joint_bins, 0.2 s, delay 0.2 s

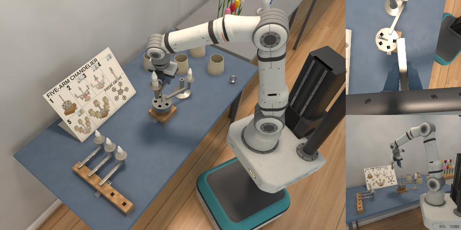R joints 39 9 106 -15 70 -74, 365 -320 350, -20 -16 -97, -65 76 1, 14. Torso joints 464. Base. Camera 676 426 1157, -25 -56 -79, -90 43 -2

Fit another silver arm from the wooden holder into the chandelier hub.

138 126 148 127 96 75 0 128 128 128 128
